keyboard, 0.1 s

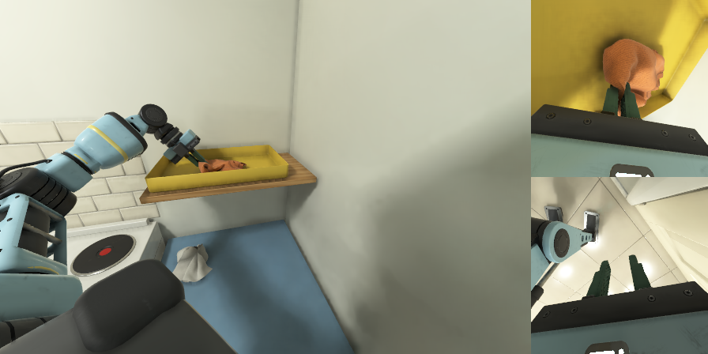R 260 923 -217, 0 100 -1, 96 0 -26, 32. L -214 239 581, 60 78 15, 76 -62 20, 6. Base. Head 36 26. Camera 1473, 0 44 90, 100 0 0

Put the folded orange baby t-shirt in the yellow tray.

L> a1 f2 l1 x2
